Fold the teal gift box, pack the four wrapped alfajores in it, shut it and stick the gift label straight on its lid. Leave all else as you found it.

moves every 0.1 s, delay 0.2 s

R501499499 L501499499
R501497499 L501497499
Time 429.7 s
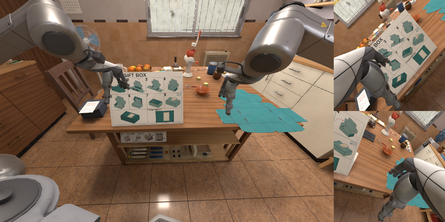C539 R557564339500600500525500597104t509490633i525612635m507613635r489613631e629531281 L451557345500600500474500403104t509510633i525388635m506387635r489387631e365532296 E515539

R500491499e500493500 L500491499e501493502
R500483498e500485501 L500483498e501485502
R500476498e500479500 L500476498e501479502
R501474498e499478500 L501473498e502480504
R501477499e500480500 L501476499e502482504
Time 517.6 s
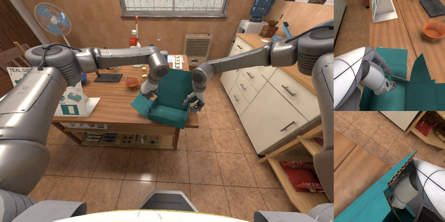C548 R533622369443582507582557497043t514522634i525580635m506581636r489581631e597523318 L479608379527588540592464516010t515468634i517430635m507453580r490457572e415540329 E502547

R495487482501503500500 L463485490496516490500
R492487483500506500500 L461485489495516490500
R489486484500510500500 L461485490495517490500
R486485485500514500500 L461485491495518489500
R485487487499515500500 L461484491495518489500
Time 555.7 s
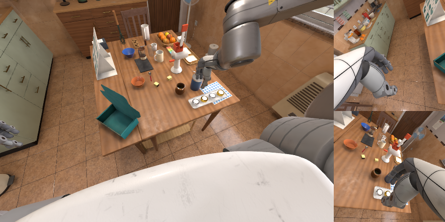C558 R538589341500600500491500600043t514522634i525580636m506581635r489581632e618497309 L374589275501600500582500442043t514479634i525420635m507420635r489419632e359516184 E485558

hold
Rt500499500i500501500
Rt499494501i500508502m500503501r500496499
Rt497484501i501518502m500513501r499480489
Rt496475500i501526500m500524501r499466468
Rt496476498i501522497m500526499r500469452
Ri500512497m500518498r501485459
hold
Rr501501490
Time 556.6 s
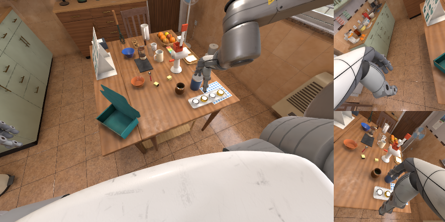C558 R538589341500600500491500600094t510496635i526608636m506604637r488545597e618497309 L374589275501600500582500442043t514479634i525420635m507420635r489419632e359516184 E485558

hold
R502507503500501499500t501504500i500501499m500496500r500501497
R504526513500504495500t501508500i500498499m500493500
R506543522501507492500t502510500i500495499m500490500
R506550526501508491500t502510500i500493499m500490500e460516544
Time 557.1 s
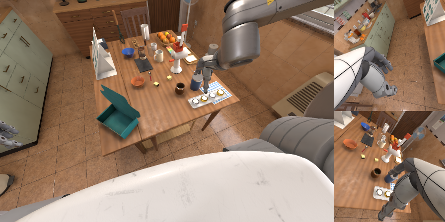C558 R538590342501600500492500600102t509492633i525608636m507612635r489543572e617497310 L374589275501600500582500442043t514479634i525420635m507420635r489419632e359516184 E485558

R506550525501508491500i500492499m500490500e458521542
R506549524502508491500t501506500i500495500m500495500
R507549524502508491500i500495500m500496500
R507549524502508491500t500506500r500500499
R507549525502508491500t500501500i500499500m500499500
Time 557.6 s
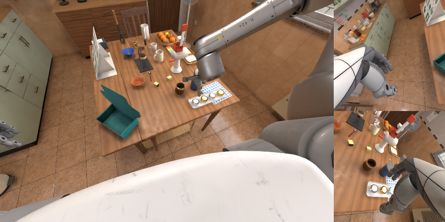C558 R542615355517599499506500600075t511505633i525597635m506597635r489543572e598507331 L374590275501600500582500442043t514479634i525420635m507420635r489419632e359516183 E485558

R507550526501508491500i500499500m500499500
R507549526501508491500e463540520
R507550525502508491500r500500501e465543516
R506541521502506492500
R503522511
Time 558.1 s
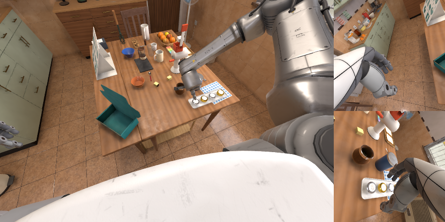C558 R546642369533594496521497598070t512508634i525594635m506594635r489543571e579528345 L374590275501600500582500442043t514479634i525420635m507420635r489419632e359516183 E485558

R501505502501501499500
hold
hold
hold
R501500500
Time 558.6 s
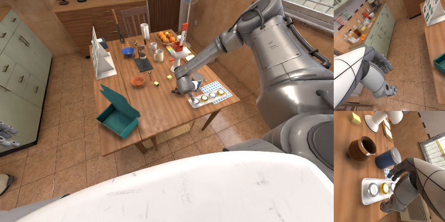C558 R548652374540592495527494596070t512508634i525594635m506594635r489543572e572537347 L374588275501600500582500442043t514479634i525420635m507420635r489419632e359516182 E485558

R501500501
R501500501
R500500500
hold
hold
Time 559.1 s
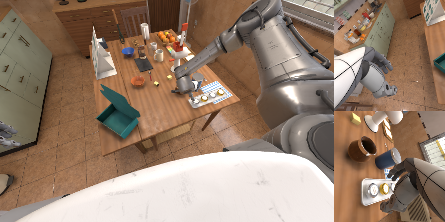C558 R548653375540592495527494596070t512508634i525594635m506594635r489543572e572537347 L374589275501600500582500442043t514479634i525420635m507420635r489419632e359516182 E485558

R503502500
R510516504t500499500i500501500m500501500
R517531508
R520539509
R520538509
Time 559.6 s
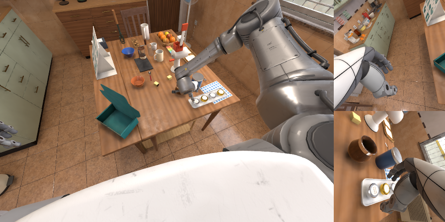C558 R548654375540592495527494596070t512508633i525594635m506594635r489543572e572539348 L374589275501600500582500442043t514479634i525420635m507420635r489419632e359516183 E485558

R516533507501499501500
R511528504
R507523502
R505519502
R503511501
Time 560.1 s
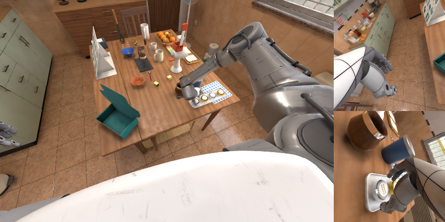C558 R557675380539592495526494596071t512507633i525595635m506595635r489543572e573554347 L374588275501600500582500442043t514479634i525420635m507420635r489419632e359516182 E485558

hold
hold
Ri501500500
hold
R501499499
hold
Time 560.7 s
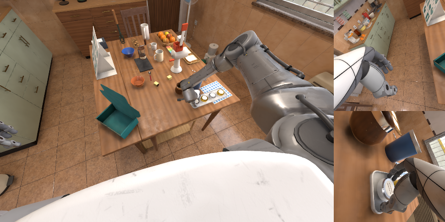C558 R558680381539592496526493596071t512507633i526595635m506595635r489543572e572558347 L374589275501600500582500442043t514479634i525420635m507420635r489419632e359516183 E485558

hold
Rt500503500i500498500m500498500
Rt501506500i500495500m500495500
Rt501509500i500491500m500492500
Rt502511500i500490500m500490500
Rt502510500i500490500m500489500
Rt500499500i500499500m500501500
Rt500505500i499497500m500501500r500500498
Rt500512499i499495499m500498499r500500497
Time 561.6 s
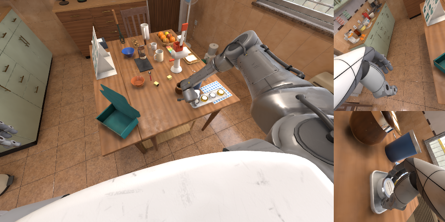C558 R558680381539592496526493596052t513517634i526585636m506584635r489543572e572558347 L374589275501600500582500442043t514479634i525420635m507420635r489419632e359516183 E485558

Rt501516498i499493499m500494499r500500497
Rt500514498r500500497
Rt501515498i499489499m500492499r500500497
Rt501515498r500500497
Rt501515498r500500497
Rt501516498r500501497
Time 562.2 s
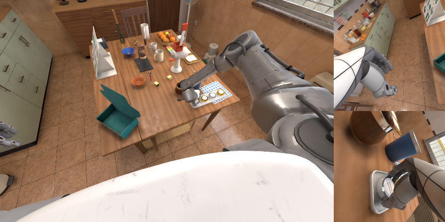C558 R558680381539592496526494596049t513519634i526585635m506584635r489543567e572558347 L374589275501600500582500442043t514479634i525420635m507420635r489419632e359516183 E485558

Rt501516497r500501497
Rt500516497r500501497
Rt500516497r500501498
Rt500516497
Rt500516497r500502499
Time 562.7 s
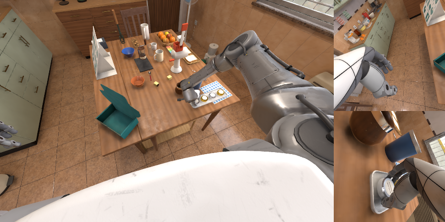C558 R558680381539592496526494596049t513518634i526584636m506583635r489544562e572558347 L374589275501600500582500442043t514479634i525420635m507420635r489419632e359516183 E485558

R500496498t500516497
R494481496t500516498
R488465493t500516498
R482460487500499500500t500516497
R477462481500497500500t500516497
R468469473500494499500t500516497
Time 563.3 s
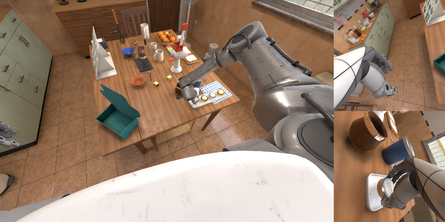C558 R555673379539592496526493596049t513518634i526584636m506583635r489547560e573552347 L374588275501600500582500442043t514479634i525420635m507420635r489419632e359516182 E485558

R460474465499491499500t500516497
R454478458499489499500t500516497
R451480455499488500500t500516497
R451481454500487500500t500516498
R451482454500487500500t500516498
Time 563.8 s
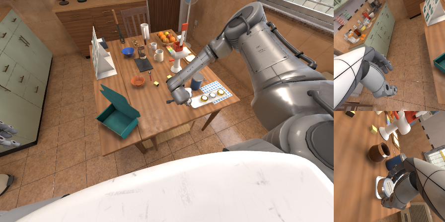C558 R534655362539592502510493599049t513518634i526584636m506583635r489547560e564541349 L374589275501600500582500442043t514479634i525420635m507420635r489419632e359516183 E485558

R451482453499487500500t500516497
R453483453499488499500t500516497
R454485451500488499500t500516497
R456487449500487500500t499516497
R459491447499487500500t499516497
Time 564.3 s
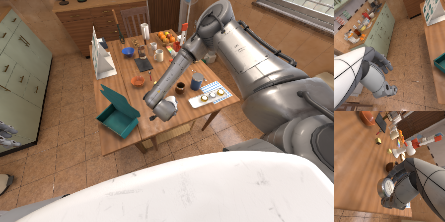C558 R511647340538592511489493599049t513518634i526584636m506583635r489547560e540540348 L374589275501600500582500442043t514479634i525420635m507420635r489419632e359516183 E485558

R461494445499487500500t499516497
R463497445500487500500t499516497
R464499448500488500500t499516498
R462501458499488500500t499516498
R460502472499487500500t499516497
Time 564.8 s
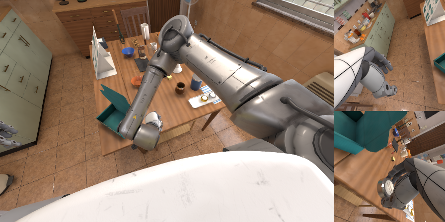C558 R486642309534592521463493593049t513518634i526584636m506583635r489547560e510546339 L375589275501600500582500442043t514479634i525420635m507420635r489419632e359516183 E485558

R458502489500487501500t499516497
R456503504500488501500t499516497e493499495
R452504518499488501500t499516497e503500502
R451505529499488501500t499516497e508501506
R450505536500488501500t499516497e505498504
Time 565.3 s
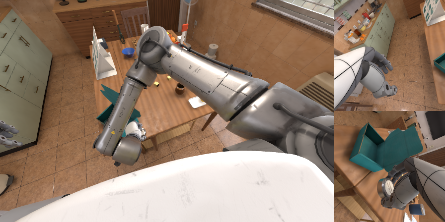C558 R465644301530591527445494583049t513518634i526584636m506583635r489547560e495548329 L375589275501600500582500442043t514479634i525420635m507420635r489419632e359516184 E485558

R449504538500488502500t499516497e502495502
R448504538500487502500t499516498m500494499e500498500
R449503537500487502500t499516498e499502499
R450503538500487502500t499516497e503515501
R450504539500488502500t499516497e508529503
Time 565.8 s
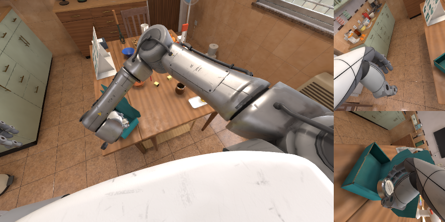C558 R434648320524591533426495567049t513518634i526584636m506583635r489547560e495548329 L375589275501600500582500442043t514479634i525420635m507420635r489419632e359516184 E485558

R450504539500488502500t499516497e510541501
R454504537501488502500t499516497e507545496
R473503525501492503500t499516497e504531496
Rt498516497e505513500
Rt498516497
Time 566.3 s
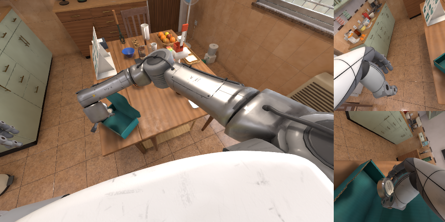C558 R407651338517592536414496551049t513518634i526584636m507583635r489547560e497563327 L375589275501600500582500442043t514479634i525420635m507420635r489419632e359516183 E485558

Rt498516497
Rt498516497
R501499501t498516497
R502507504t498516497e502511498
R505522508t498516497e508529496
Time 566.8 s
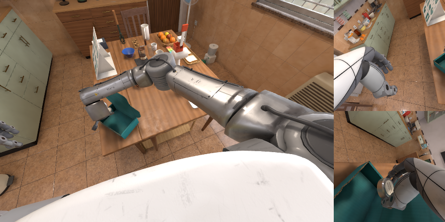C558 R406651339514592537413493549049t513518634i526584636m507583635r489547560e498566328 L375589275501600500582500442043t514479634i525420635m507420635r489419632e359516184 E485558

R508533511t498516497e511540493
R509535513t498516497e508536491
R508534511t498516497e502525490
R506532508t498516497e498520488
R505528506t498516497e497519488
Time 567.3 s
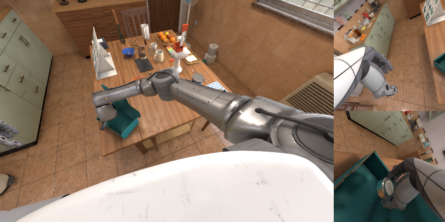C558 R409665345514592537413494550049t513518634i526584636m507583635r489547560e502579325 L375589275501600500582500442043t514479634i525420635m507420635r489419632e359516183 E485558

R505524505t498516497
R504520503t498516497
R502515501t498516497
R502510500t498516497
Rt498516497
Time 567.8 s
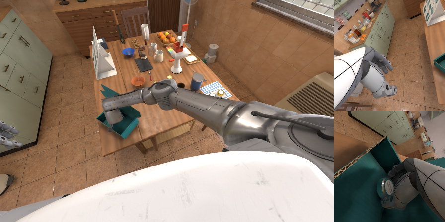C558 R410679348514592537413493549049t513518634i526584636m507583635r489547560e501588320 L375590275501600500582500442043t514479634i525420635m507420635r489419632e359516184 E485558

Rt498516497i500491499
Rt498516497
Rt498516497
R501500499t499508499i499495499m500497499
R501500499500500499500t500500501i499500500m500500501
Rt500499500i500501500m500501500
Ri500501500m500501500
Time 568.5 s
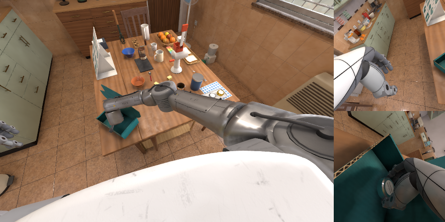C558 R410681348514592537413493549049t513518634i526584636m507583635r489547560e501589319 L375590275501600500582500442043t514479634i525420635m507420635r489419632e359516184 E485558

Rt500500499i500502500
Rm500501500
Rt499497500i501506500m500505500
Rt499493500i501510500m500508500r500498505
Ri501511500
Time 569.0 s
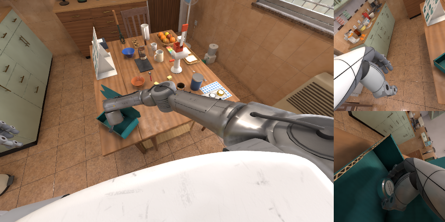C558 R410681348514592537413494549053t513515634i525585635m506584636r489547560e500589319 L375590275501600500582500442043t514479634i525420635m507420635r489419632e359516184 E485558

Rt500497500i500508500r500499506
Rr500499506
Rt500501500r500499505
Ri500499500r500499503
Ri500497500
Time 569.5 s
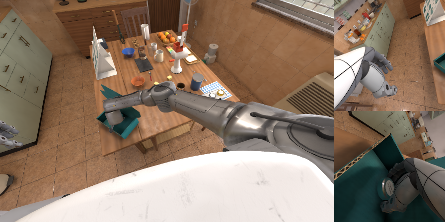C558 R410681348514592537413494549069t512509634i526597635m507592636r489544569e500589318 L375590275501600500582500442043t514479634i525420635m507420635r489419632e359516184 E485558

Ri500496500
Ri500496500
R500490497
R499474495i500498500r500500501
R497461492
R495455488e500478513
R496454484500501500500e500479511
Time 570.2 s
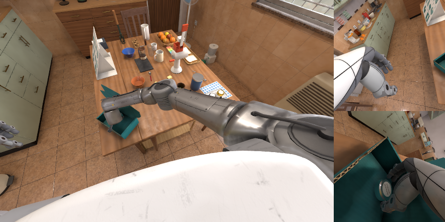C558 R410677347514592537413494549066t512510634i526592635m506592636r489544571e501587321 L375590275501600500582500442043t514479634i525420635m507420635r489419632e359516184 E485558

R502456479500503500500
R516464473499505501500
R534476467499508501500
R547485463499511501500e520499513
R553488462499512501500e520505510
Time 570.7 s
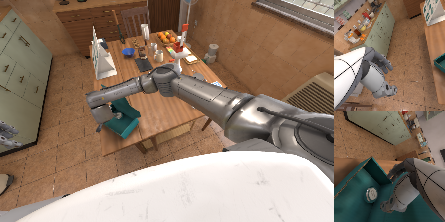C558 R411654338514592536415492552066t512510634i526592635m506592636r489544572e504575329 L375590275501600500582499442043t514479634i525420635m507420635r489419632e360516184 E485558

R555489461499512501500e513495509
R555491460499512501500e502483507
R554491462499513501500e491473504
R554491465499513501500e487472501
R553491474499513500500e487469501
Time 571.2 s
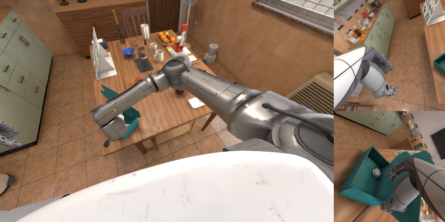C558 R435648320516593532426489567066t512510634i526592635m506592636r489544572e512571335 L375589275501600500582500442043t514479634i525420635m507420635r489419632e359516183 E485558

R551492487499513500500e494473503
R548494503498513500500e504474507
R545496519498513501500
R542497532499512501500e528477516
R540498544499512501500e535472517
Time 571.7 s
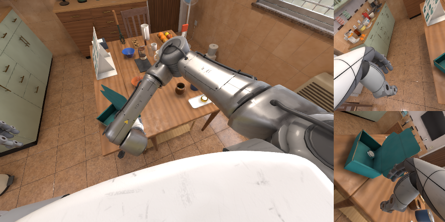C558 R465644308519595526446488583066t512510634i526592635m506592636r489544572e510557338 L375590275501600500582499442043t514479634i525420635m507420635r489419632e359516184 E485558

R539499550499513501500
R541501549499512501500
R545502546499512502500
R549502541500512502500
R551503536500511502500
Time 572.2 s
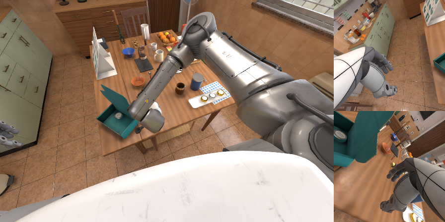C558 R486644331521596519466489593066t512510634i526592635m506592636r489544572e532545347 L375589275501600500582500442043t514479634i525420635m507420635r489419632e359516183 E485558

R553504532500511502500
R555506530499511502500
R556506529499511502500
R557506528500511502500
R557505529500511502500
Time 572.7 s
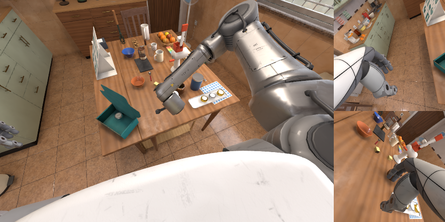C558 R513646350520597513487489599066t512510634i526592635m506592636r489544572e562540349 L374589275501600500582500442043t514479634i525420635m507420635r489419632e359516183 E485558

R556505529500511503500e554498485
R556506528499511503500
R557506528499511502500
R557505528500511502500
R556505529500511502500
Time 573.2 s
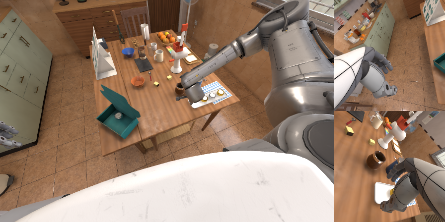C558 R543650366518598507508491599066t512510634i526592635m506592636r489544572e590537342 L374589275501600500582500442043t514479634i525420635m507420635r489419632e359516183 E485558

R556505529500511502500
R543504521500509502500
R522501510
hold
hold
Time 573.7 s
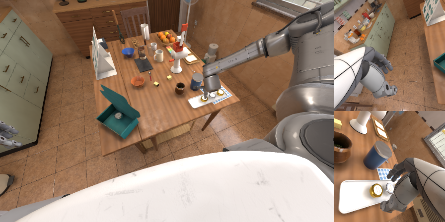C558 R571653381515599503527493596066t512510634i526592635m506592636r489544572e606536334 L374589275501600500582500442043t514479634i525420635m507420635r489419632e359516183 E485558

hold
hold
hold
R500500498
hold
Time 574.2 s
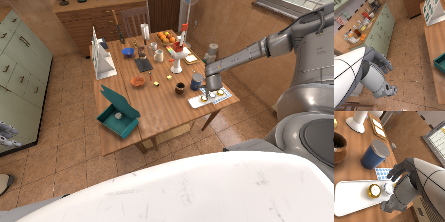C558 R572653381515599503528493596066t512510634i526592635m506592636r489544572e606536334 L374589275501600500582500442043t514479634i525420635m507420635r489419632e359516183 E485558

hold
hold
R504517505t500497500i500503500m500503499e492511506
R508534511e487525510
R509540513m500502500e486529510
